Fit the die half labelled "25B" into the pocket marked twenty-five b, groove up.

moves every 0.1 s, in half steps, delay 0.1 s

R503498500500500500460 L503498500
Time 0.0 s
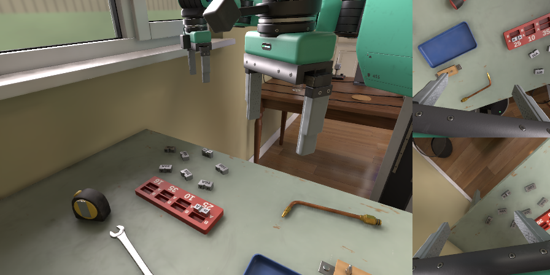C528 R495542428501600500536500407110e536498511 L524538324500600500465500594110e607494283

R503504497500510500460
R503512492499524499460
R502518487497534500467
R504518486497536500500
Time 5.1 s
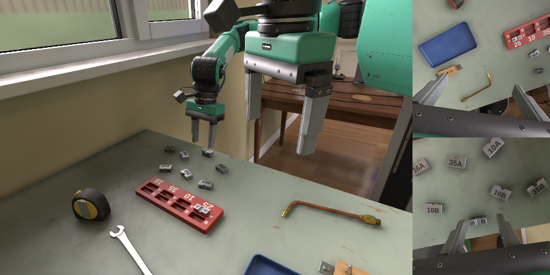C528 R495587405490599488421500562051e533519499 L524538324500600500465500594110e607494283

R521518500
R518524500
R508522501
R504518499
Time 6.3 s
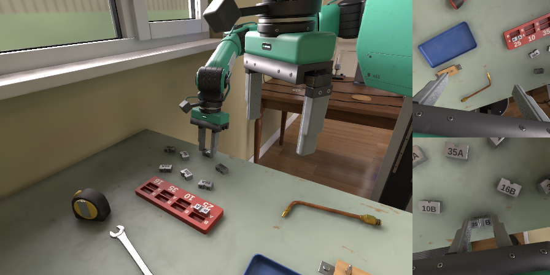C528 R498594405490599488421500562034e533523499 L524538324500600500465500594110e607494283

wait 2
R501476499
R502454496
R500438482
R498438462e487472461
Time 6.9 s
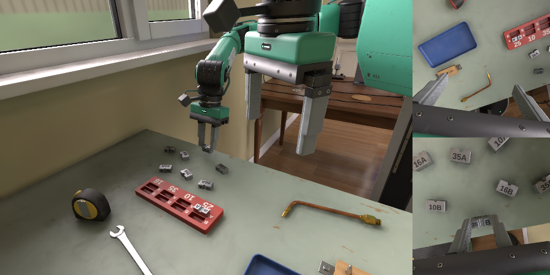C528 R498586403490599487421500562034e533519498 L524538324500600500465500594110e607494283

R496456432500498500500e483480432
R493476410e482490407
R492490400500498500500e487502397
R491494399
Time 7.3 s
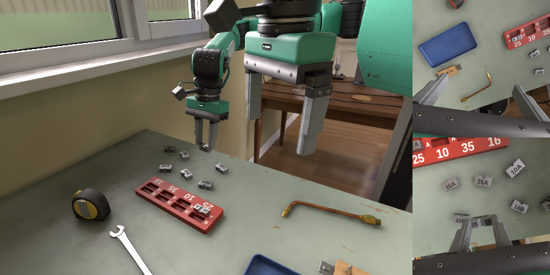C528 R497580385491599488421500561034e529516481 L524538324500600500465500594110e607494283

R492498400
R492496400
R492496400500498503500
R492496400
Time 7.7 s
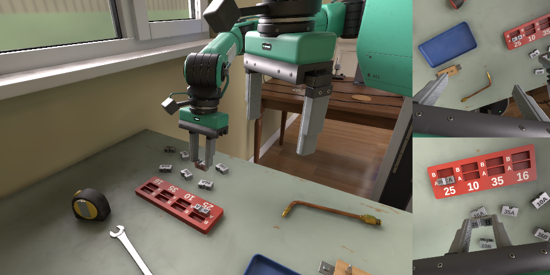C528 R495580363491599488420500560034e530517458 L524538324500600500465500594110e607494283

R492498403499498501500
R493502407
R495512425
R496522445
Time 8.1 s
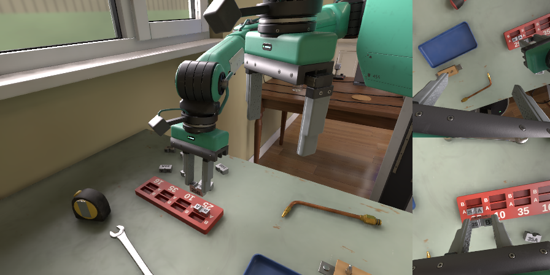C528 R493581343491599488420501559034e537518435 L524538324500600500465500594110e607494283

R497528473500498503500
R499528496
R500516506500500500500
hold
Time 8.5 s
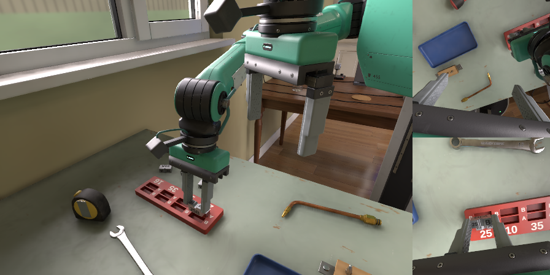C528 R492587339491599488419500559034e541521429 L524538324500600500465500594110e607494283

hold
hold
hold
R501498504
R501496507
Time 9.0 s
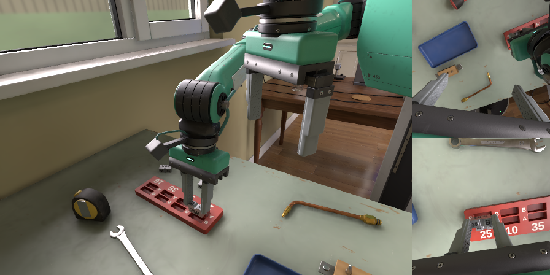C528 R493587339491599488419500559034e541521428 L524538324500600500465500594110e607494283

hold
hold
R503498503
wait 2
R500500503
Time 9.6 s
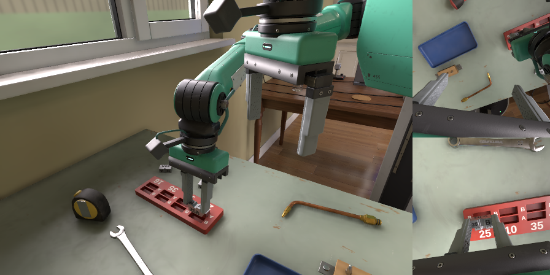C528 R492587339491599488419500559034e540521429 L524538324500600500465500594110e607494283

R499504501
R500508503
R503510503499500501500
R503508503
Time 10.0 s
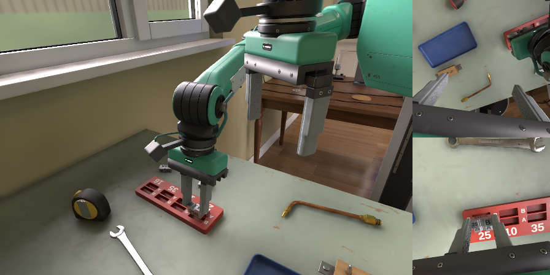C528 R492588339491599488419500559034e541522428 L524538324500600500465500594110e607494283

R503506503
R503506503
R503508503
R503508503
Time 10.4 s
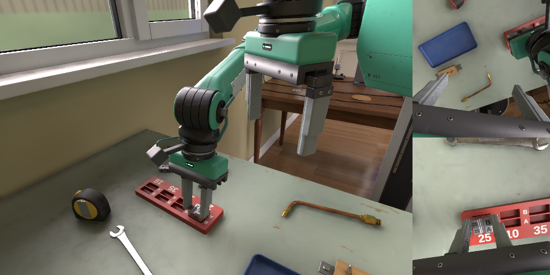C528 R492591339491599487419500559034e541523428 L524538324500600500465500594110e607494283

R503508503
R501506504
R501506504
hold
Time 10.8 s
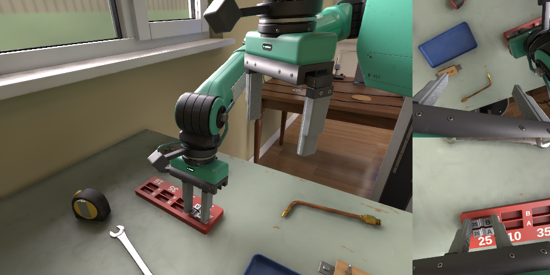C528 R492593339491599487419500559034e542524428 L524538324500600500465500594110e607494283

hold
hold
R503502503500500500512
hold
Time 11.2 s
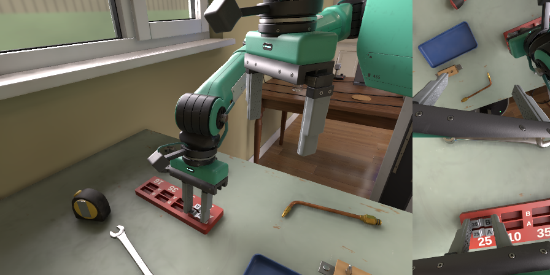C528 R492593339491599487419500559046e542524428 L524538324500600500465500594110e607494283

hold
hold
R501486504
R501466504
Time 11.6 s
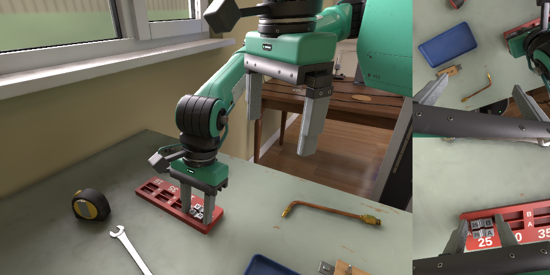C528 R492593339491599487419500559046e541524428 L524538324500600500465500594110e607494283

R503440503
R504418504
R507414507
R506424510
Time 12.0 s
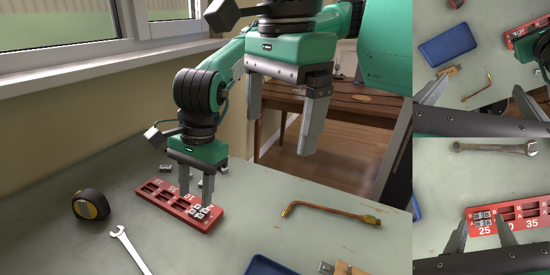C528 R492579339490599487419500559046e540519430 L524538324500600500465500594110e607494283

R505448509
R504476504
R503494503
hold
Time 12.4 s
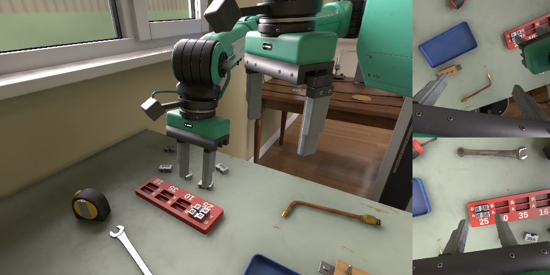C528 R493571340490599487419500559046e538513433 L524538324500600500465500594110e607494283

hold
hold
hold
hold
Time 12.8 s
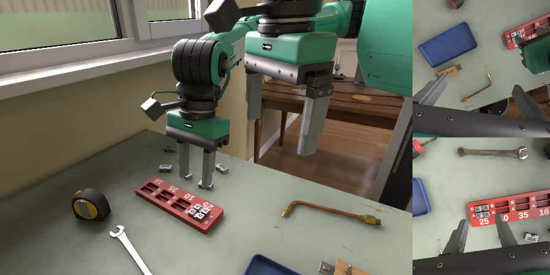C528 R493571340491599487419500559046e538513433 L524538324500600500465500594110e607494283

hold
hold
hold
hold
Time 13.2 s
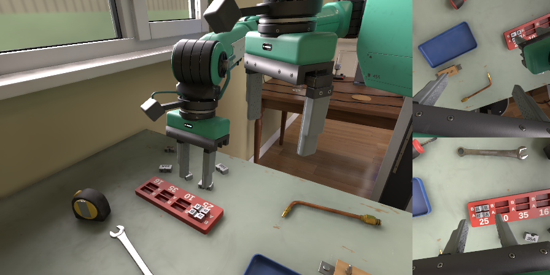C528 R493571340491599487419500559046e538513433 L524538324500600500465500594110e607494283

done
